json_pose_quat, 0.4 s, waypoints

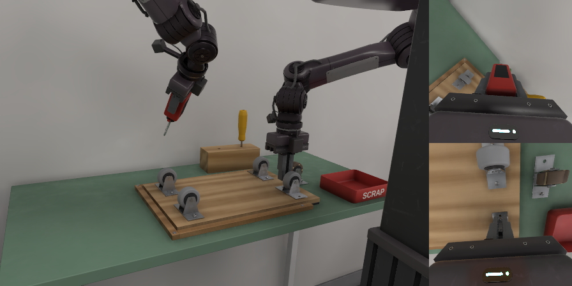R 346 -19 56, 0 0 -100, 12 -99 0, 8. L 444 262 246, 71 7 -71, 58 -63 52, 42. Base. Camera -422 479 371, 91 -34 -25, -34 -94 4
{"right": {"position": [0.346, -0.019, 0.056], "rotation": [0.001, 0.998, 0.062, 0.000], "gripper": 0.008}, "left": {"position": [0.444, 0.262, 0.246], "rotation": [0.136, 0.828, 0.409, 0.359], "gripper": 0.042}, "base": [0.000, 0.000, 0.000]}

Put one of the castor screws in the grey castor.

{"right": {"position": [0.345, -0.018, 0.050], "rotation": [0.000, 0.998, 0.062, 0.001], "gripper": 0.000}, "left": {"position": [0.443, 0.262, 0.247], "rotation": [0.137, 0.827, 0.409, 0.360], "gripper": 0.032}}
